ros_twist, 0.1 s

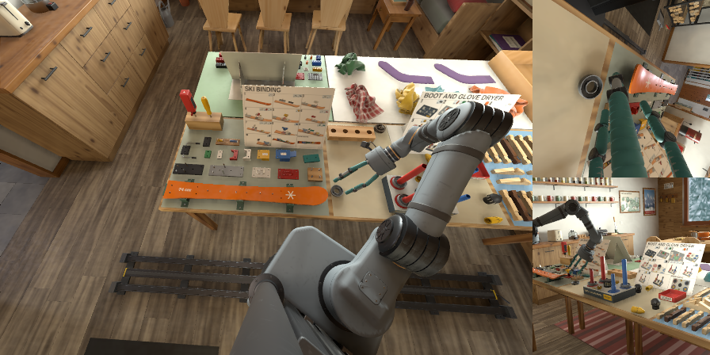R 447 126 100, -55 38 -74, -83 -25 49, 74. Base. Camera -10 204 828, 35 25 -90, 58 -81 0

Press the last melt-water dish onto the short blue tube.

twist: {linear: {x: 0.005, y: -0.010, z: -0.023}, angular: {x: 0.10, y: -0.87, z: 0.76}}
gripper: {position: 0.074}
cmd_vel: {linear: {x: 0.000, y: 0.000}, angular: {z: 0.00}}
